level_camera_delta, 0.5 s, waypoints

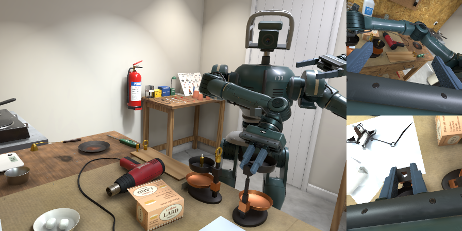R 227 311 657, -51 71 -49, -69 0 73, 23. L 506 52 954, -97 21 -13, -18 -27 95, 110. Base. Camera 1394, 1 25 97, 100 -5 0

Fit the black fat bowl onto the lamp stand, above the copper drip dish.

R501547501500500500477 L500500500 B500500500
